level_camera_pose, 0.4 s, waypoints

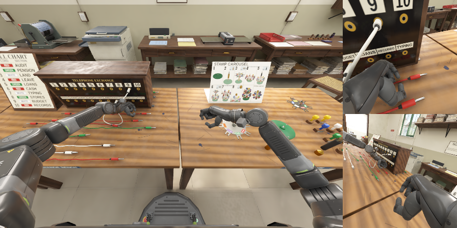R 163 456 366, -52 85 1, -53 -34 77, 7, tips 18 31 106, 18 63 108, 7 44 74, -10 40 66, -21 39 60. L -251 583 549, 50 86 4, 7 1 -100, 7, tips 18 -31 106, 18 -63 108, 7 -44 74, -10 -40 66, -21 -39 60. Base. Head 0 46. Camera 611, 0 73 68, 100 0 0
R541614342448585501447466577007t500500500i500500500m500500500r500500500l500500500 L437646387550586504507501400007t500500500i500500500m500500500r500500500l500500500 B500500500 E500500

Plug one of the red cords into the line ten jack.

R541614342447585501447466577007 L444650390550586502502501400007i499500500
